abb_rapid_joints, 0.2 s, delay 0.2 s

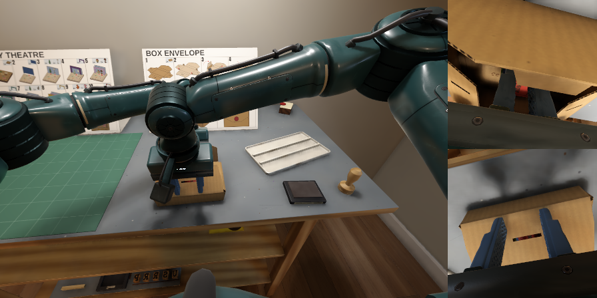R joints 113 8 -102 105 100 -76 93, 382 42 58, 17 1 -98, -1 100 1, 40. L joints 96 14 -98 70 116 -98 -123, 461 46 24, -37 -1 -93, 1 -100 0, 14. Torso joints 253. Base. Head -6 38. Camera 113 -9 373, 78 -8 -61, -10 -99 0
T_ROB_R: MoveAbsJ [113.1,8.2,-102.2,104.6,100.2,-76.2,93.2], vmax, fine, tool0;
T_ROB_R: g_MoveTo 40.3;
T_ROB_L: MoveAbsJ [96.0,13.6,-98.3,70.0,116.2,-97.7,-123.4], vmax, fine, tool0;
T_ROB_L: g_MoveTo 14.4;
Set_torso [252.6];
Set_base [0.0,0.0,0.0];
Set_head [-6.0,38.0];

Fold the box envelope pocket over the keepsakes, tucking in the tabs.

T_ROB_R: MoveAbsJ [110.6,8.1,-102.1,99.5,102.7,-77.4,87.8], vmax, fine, tool0;
T_ROB_R: g_MoveTo 40.4;
T_ROB_L: MoveAbsJ [95.1,13.6,-98.8,70.0,115.6,-96.8,-123.7], vmax, fine, tool0;
Set_base [0.1,0.1,0.0];
